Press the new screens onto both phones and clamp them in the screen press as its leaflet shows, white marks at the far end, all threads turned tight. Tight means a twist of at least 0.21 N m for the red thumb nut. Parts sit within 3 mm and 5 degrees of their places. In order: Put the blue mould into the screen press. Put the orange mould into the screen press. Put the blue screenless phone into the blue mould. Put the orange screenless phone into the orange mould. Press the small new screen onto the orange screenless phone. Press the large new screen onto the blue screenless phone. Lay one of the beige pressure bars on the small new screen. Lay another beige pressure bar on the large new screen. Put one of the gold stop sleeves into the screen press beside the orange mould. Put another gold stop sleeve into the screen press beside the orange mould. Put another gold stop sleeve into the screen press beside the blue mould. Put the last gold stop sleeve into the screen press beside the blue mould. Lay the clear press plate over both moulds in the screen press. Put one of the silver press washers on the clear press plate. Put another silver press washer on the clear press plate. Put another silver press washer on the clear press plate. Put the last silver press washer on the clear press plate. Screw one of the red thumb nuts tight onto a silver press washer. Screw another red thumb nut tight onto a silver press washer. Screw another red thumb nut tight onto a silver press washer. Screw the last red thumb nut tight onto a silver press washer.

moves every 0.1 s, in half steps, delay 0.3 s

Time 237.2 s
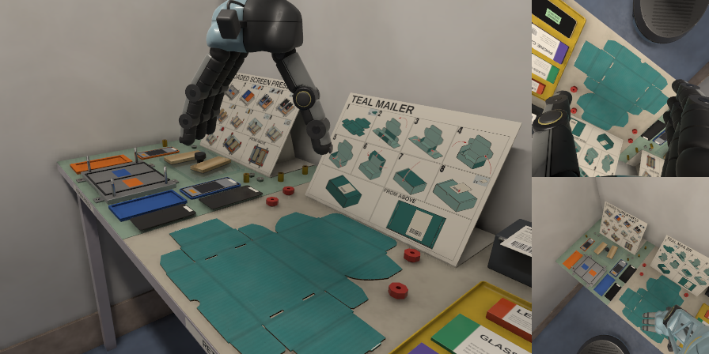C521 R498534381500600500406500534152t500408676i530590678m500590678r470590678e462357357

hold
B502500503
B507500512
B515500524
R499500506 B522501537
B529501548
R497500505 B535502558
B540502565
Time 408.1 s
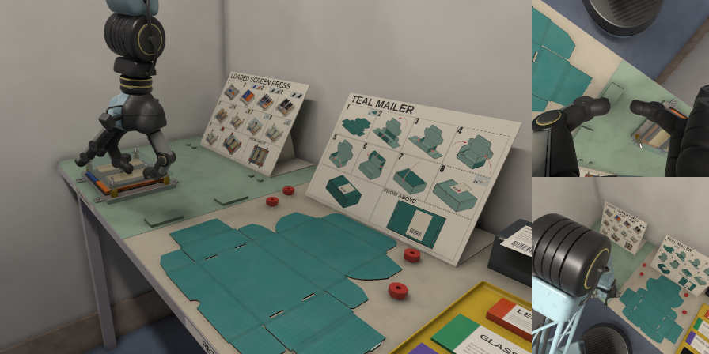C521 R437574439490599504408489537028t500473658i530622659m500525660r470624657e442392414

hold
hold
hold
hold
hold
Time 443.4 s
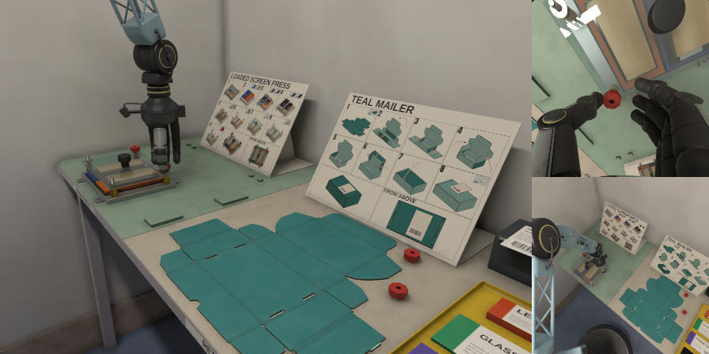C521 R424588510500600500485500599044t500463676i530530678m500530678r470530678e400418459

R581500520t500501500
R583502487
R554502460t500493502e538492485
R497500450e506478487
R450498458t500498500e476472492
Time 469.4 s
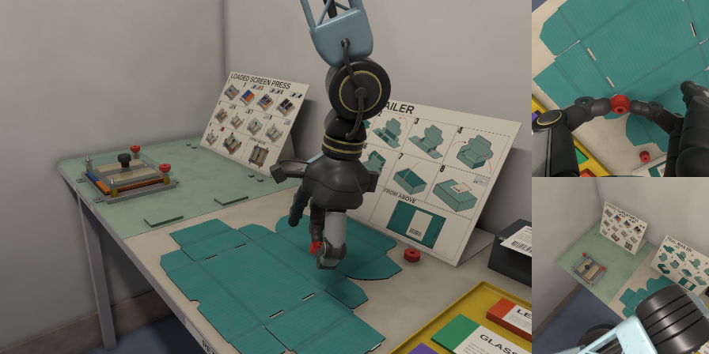C521 R516588395478598499473495596025t500475657i530599674m500523660r470598675e478417387

R399504551475416531500
R403504548472422525500e444528620
R409502547471426519500
R408502545470428514500i500499501e429524612
R405502546468426512500e432524597
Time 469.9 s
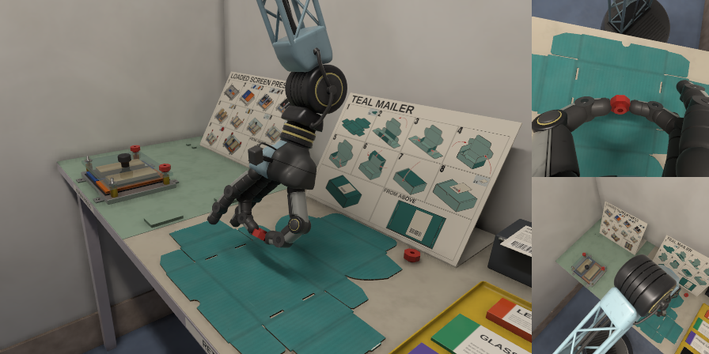C521 R495588405467588465421495561025t500475657i530596676m500523660r470595676e469423413

R401504546465422506500e438526584
R398504545464420502500e438532582
R394504545465418498500e434540583
R392504546464418492500e430552584
R392506544465416486500e431566581
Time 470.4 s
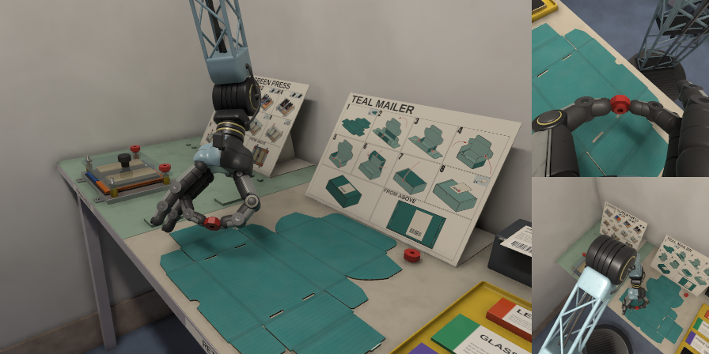C521 R472588415496571430400496502025t500475657i530595676m500523660r470595676e452429436

R394506541468416481500e433584579
R403512538472422479500e429598578
R422526528478436480500e416596576
R446536518485454484500e412582566
R471532507492474491500t500504499i500499500m500494498e440556541
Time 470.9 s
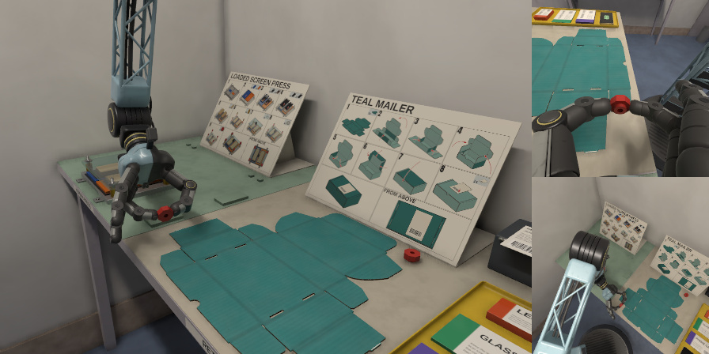C521 R448589426555547431423497436025t500475657i530595677m500523660r470595676e436445456

R490520502497490496500t500503499i500500499m500496499
R500510498t500502499i500505497m500497499r500505498
Ri500509496r500508496
Ri500509496r500509495
Ri500507496r500507496
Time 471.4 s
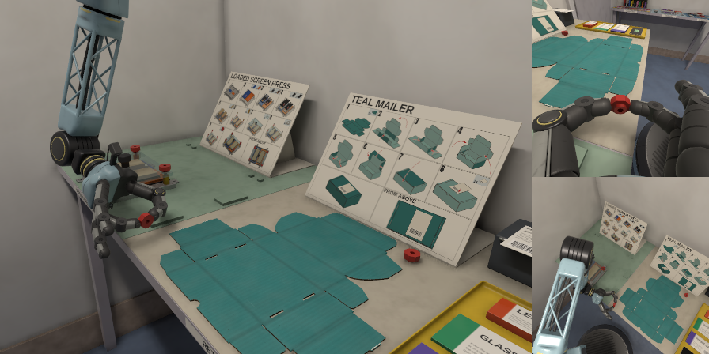C521 R441595429573538442439498421025t500475658i530595676m500523660r470596676e424458465

R500500500
R500508500
R500520500i500502499r500502499
R500530500
R500532502
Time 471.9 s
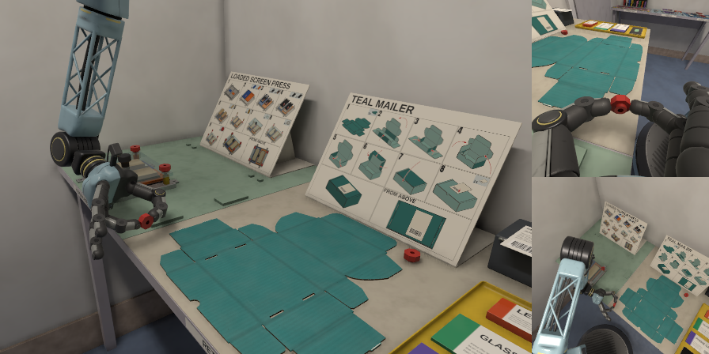C521 R441596429572538442438498421025t500475657i530605671m500523660r470605671e423458465

R500532500
R500528500e502530502
R500522498
R500516500
hold
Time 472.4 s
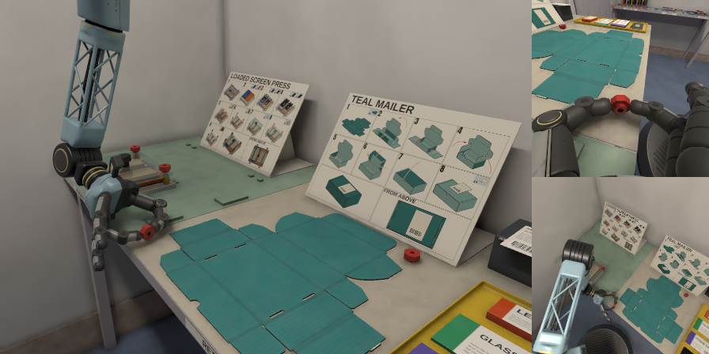C521 R440604429572537442438498421025t500475657i530607670m500523660r470606670e423466466

R500504500m500495498
Ri500499501r500499500
Rt500503499i500496502m500494497r500497502
Ri500493504m500493497r500494503
Rt500502500i500497502m500496499r500497502
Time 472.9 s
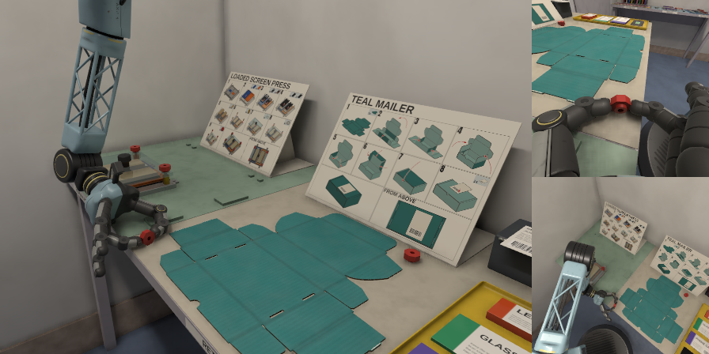C521 R440605429572538442438498421025t500475657i530607670m500523660r470606670e423468466

Rt500501500i500503499m500499500r500501499
R498500500t500499500i500505497m500501500r500504498
Rm500501500
R498500502t500498500m500501500
Rm500501500
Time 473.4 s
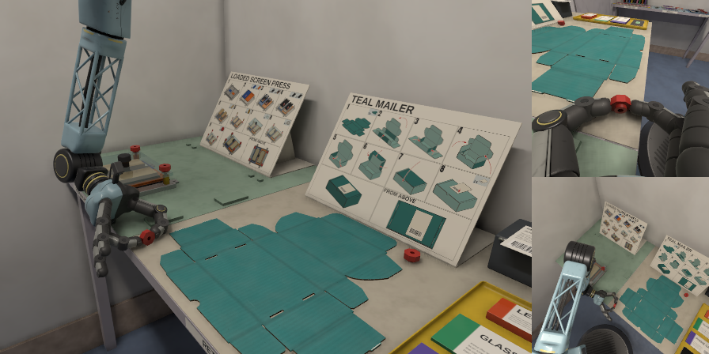C521 R440605429572538442438498421026t500474657i530605671m500524660r470604672e423468466

R498496502t500495500m500504500
R498490500t500494500i500508495m500506500r500508495
R496480501i500513491m500505500r500513491
R498470500i500514490r500514490
R498466500500500502500i500510492r500511492
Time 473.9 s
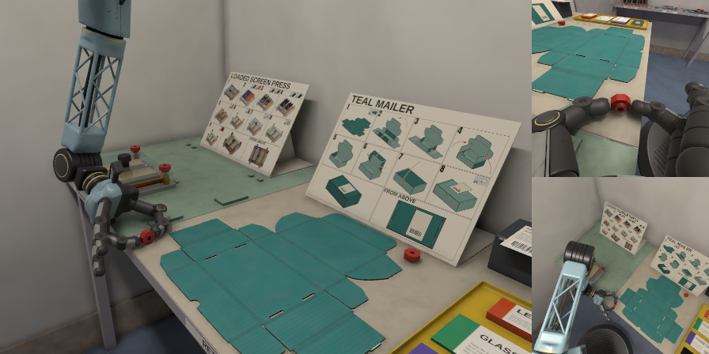C521 R440604430572538442439498421036t500469657i530610668m500529660r470610668e422467466

R500472500505500505500i500506495r500507494e514460489
R500478500513500516500t500500501i500504497e534442476
R502484498527498536500r500502498e570406447
R504486497535498549500i500501499r500504496e595382420
R506488497538498552500
